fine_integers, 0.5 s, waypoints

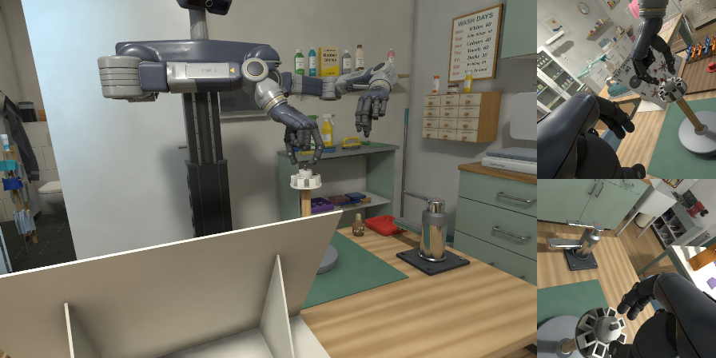R 505 152 271, 4 1 -100, 76 65 3, 33, tips 15 22 125, 24 70 126, 7 71 125, -10 41 62, -21 39 57. L 444 377 322, 22 -27 -94, -60 72 -35, 40, tips 15 -19 125, 24 -74 125, 6 -74 125, -10 -40 66, -21 -39 59. Base. Camera 1178 -178 402, -92 32 -23, 34 94 -5
50477,15189,27065,12987,28286,325,3301,1493,2230,12461,2417,7010,12557,659,7053,12481,-997,4076,6186,-2145,3919,5650,44380,37664,32192,-10163,28051,-5061,3955,1519,-1946,12451,2385,-7414,12526,648,-7389,12499,-978,-4014,6618,-2148,-3935,5932,0,0,0

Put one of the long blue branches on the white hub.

56029,-4004,27041,16261,24215,3743,3355,1495,2327,12461,2416,7106,12557,656,7086,12486,-995,4074,6604,-2109,3915,5938,44361,37597,32204,-10161,28047,-5060,3934,1503,-1948,12451,2435,-7433,12532,572,-7423,12571,-982,-4040,6557,-2128,-3937,5935,6,14,3
